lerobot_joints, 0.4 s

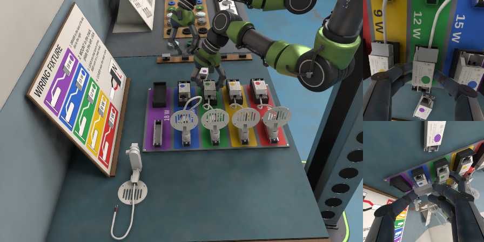R joints 6 -2 101 -146 69 9, 485 -124 138, -14 63 -76, -98 3 20, 22, tips 0 -20 145, 12 24 147, -12 15 145. L joints -46 -1 94 149 75 58, 388 -28 55, -9 4 -100, 98 16 -8, 34, tips 0 25 144, 12 -26 146, -12 -26 146. Torso joints 743. Base. Camera 339 898 764, 12 -72 -69, -99 -14 -3
{"right_j1.pos": 6.4, "right_j2.pos": -2.2, "right_j3.pos": 100.9, "right_j4.pos": -146.2, "right_j5.pos": 69.1, "right_j6.pos": 9.2, "right_grip.pos": 18, "right_thumb_x.pos": 0.0, "right_thumb_y.pos": -19.8, "right_thumb_z.pos": 145.0, "right_index_x.pos": 11.5, "right_index_y.pos": 24.3, "right_index_z.pos": 147.0, "right_middle_x.pos": -11.5, "right_middle_y.pos": 15.1, "right_middle_z.pos": 144.7, "left_j1.pos": -46.2, "left_j2.pos": -1.5, "left_j3.pos": 93.6, "left_j4.pos": 148.8, "left_j5.pos": 74.6, "left_j6.pos": 58.1, "left_grip.pos": 27, "left_thumb_x.pos": 0.0, "left_thumb_y.pos": 24.6, "left_thumb_z.pos": 143.6, "left_index_x.pos": 11.5, "left_index_y.pos": -26.0, "left_index_z.pos": 146.2, "left_middle_x.pos": -11.5, "left_middle_y.pos": -26.0, "left_middle_z.pos": 146.0, "t1.pos": 742.9, "forward.pos": 0.0, "left.pos": 0.0, "turn_left.pos": 0.0}

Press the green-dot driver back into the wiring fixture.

{"right_j1.pos": 6.4, "right_j2.pos": -2.2, "right_j3.pos": 100.9, "right_j4.pos": -146.1, "right_j5.pos": 69.1, "right_j6.pos": 9.2, "right_grip.pos": 6, "right_thumb_x.pos": 0.0, "right_thumb_y.pos": -13.0, "right_thumb_z.pos": 143.0, "right_index_x.pos": 11.5, "right_index_y.pos": 13.4, "right_index_z.pos": 144.0, "right_middle_x.pos": -11.5, "right_middle_y.pos": 15.0, "right_middle_z.pos": 144.7, "left_j1.pos": -46.2, "left_j2.pos": -1.5, "left_j3.pos": 92.7, "left_j4.pos": 148.6, "left_j5.pos": 73.8, "left_j6.pos": 58.6, "left_grip.pos": 15, "left_thumb_x.pos": 0.0, "left_thumb_y.pos": -2.3, "left_thumb_z.pos": 131.8, "left_index_x.pos": 11.5, "left_index_y.pos": 0.0, "left_index_z.pos": 137.2, "left_middle_x.pos": -11.5, "left_middle_y.pos": -1.1, "left_middle_z.pos": 137.7, "t1.pos": 743.0, "forward.pos": 0.1, "left.pos": 0.0, "turn_left.pos": 0.0}
